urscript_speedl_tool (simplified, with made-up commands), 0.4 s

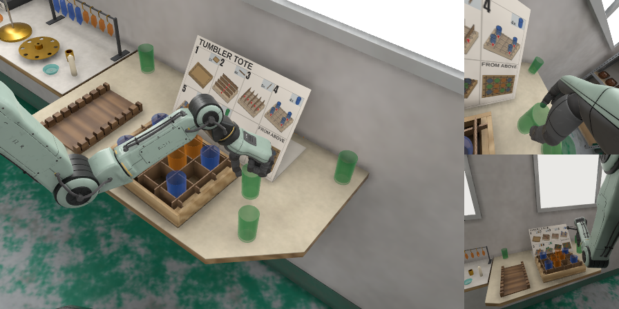R 90 1028 940, 1 100 0, 100 -1 2, 31, tips 20 22 148, 20 90 150, 8 53 78, -14 51 70. Base. Camera 1160, 3 72 70, 100 -3 0

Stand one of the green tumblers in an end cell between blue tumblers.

speedl(in_tool([-0.021, -0.120, -0.131, 0.01, -0.01, -0.03]), a=5)
rq_move(221)
set_thumb([0.000, 0.000, 0.000])
set_index([0.000, 0.000, 0.000])
set_middle([0.000, 0.001, -0.003])
set_ring([0.000, 0.001, -0.004])
set_base([0.000, 0.000, 0.000])
